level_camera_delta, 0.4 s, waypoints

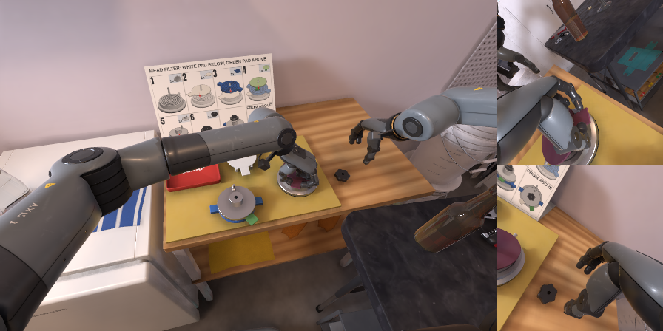R 329 491 472, 0 100 0, -9 0 100, 64, tips 17 7 124, 27 87 125, 6 87 125, -13 40 66. L 140 548 392, -1 100 0, -99 -1 12, 12, tips 17 -26 109, 25 -63 110, 6 -44 68, -13 -41 60. Base. Head -5 50. Camera 627, 0 77 64, 100 0 0

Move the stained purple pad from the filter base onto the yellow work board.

R500500500500500500501t500500500i500501500m500500500r500500500 L495439498500500500488t501493496i499510494m500500496r500499497 B500500500 E500499
